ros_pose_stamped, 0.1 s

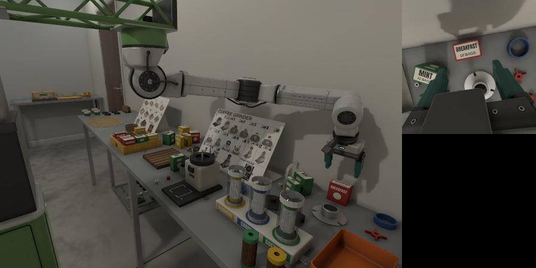R 834 -459 151, 35 1 -94, 2 -100 0, 80. Base. Camera 23 -685 483, 59 75 -30, 79 -62 1
pose: {position: {x: 0.8341, y: -0.4588, z: 0.1511}, orientation: {x: -0.984, y: -0.009, z: -0.177, w: 0.002}}
gripper: {position: 0.0800}
base: {forward: 0.0000, left: 0.0000, turn_left: 0.000}

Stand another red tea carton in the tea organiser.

pose: {position: {x: 0.8708, y: -0.4600, z: 0.1236}, orientation: {x: -0.984, y: -0.003, z: -0.179, w: -0.001}}
base: {forward: 0.0001, left: 0.0000, turn_left: 0.000}
